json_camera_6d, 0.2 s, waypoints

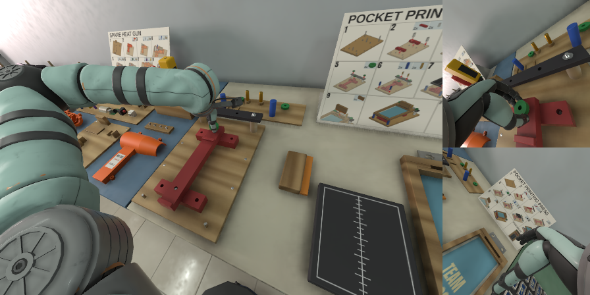R 481 -2 130, 16 67 72, 26 -74 63, 81, tips 13 -10 103, 18 89 104, 3 90 105. L -25 -66 513, 16 66 73, 18 71 -68, 22, tips 13 -22 104, 20 -57 105, 5 -55 105. Base. Head 36 35. Camera 1252, -15 -67 -72
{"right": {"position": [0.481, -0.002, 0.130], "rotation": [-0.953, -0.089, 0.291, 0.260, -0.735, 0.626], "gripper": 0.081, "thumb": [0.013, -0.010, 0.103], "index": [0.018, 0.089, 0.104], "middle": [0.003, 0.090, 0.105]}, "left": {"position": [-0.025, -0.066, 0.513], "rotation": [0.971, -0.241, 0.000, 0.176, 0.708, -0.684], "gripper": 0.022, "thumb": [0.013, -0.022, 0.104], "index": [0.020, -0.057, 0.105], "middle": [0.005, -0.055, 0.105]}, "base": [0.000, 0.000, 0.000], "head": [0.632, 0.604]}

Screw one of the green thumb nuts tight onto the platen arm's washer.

{"right": {"position": [0.481, -0.002, 0.130], "rotation": [-0.953, -0.091, 0.290, 0.260, -0.735, 0.626], "gripper": 0.081, "thumb": [0.013, -0.010, 0.103], "index": [0.018, 0.089, 0.104], "middle": [0.003, 0.090, 0.105]}, "left": {"position": [-0.024, -0.065, 0.514], "rotation": [0.988, -0.089, -0.130, -0.024, 0.729, -0.684], "gripper": 0.007, "thumb": [0.015, -0.035, 0.101], "index": [0.019, -0.051, 0.104], "middle": [0.005, -0.049, 0.103]}, "base": [0.000, 0.000, 0.000], "head": [0.632, 0.604]}
